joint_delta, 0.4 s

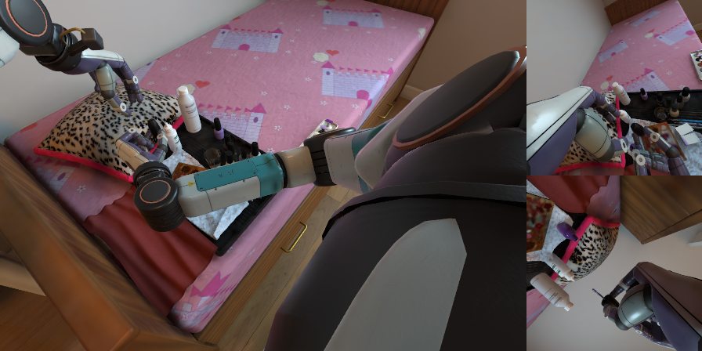R joints 33 37 -59 110 -44 -82 -8, 565 -236 210, 50 -87 -3, 86 50 -14, 0, tips 16 35 122, 17 65 123, 7 33 70, -7 29 64, -17 31 57. L joints 91 -7 -85 53 86 -59 9, 596 -230 286, -19 -2 -98, -60 79 10, 36, tips 15 -22 122, 24 -73 123, 6 -73 123, -9 -31 78, -18 -32 70. Torso joints 299. Camera 117 -58 616, 36 -47 -81, -79 -61 0

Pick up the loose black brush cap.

R516492480473469527487500t503522490i502479494m500500500r499500499l501500501 L499499500499499501499500t500500500i500500500m500499500r500500499l501500500
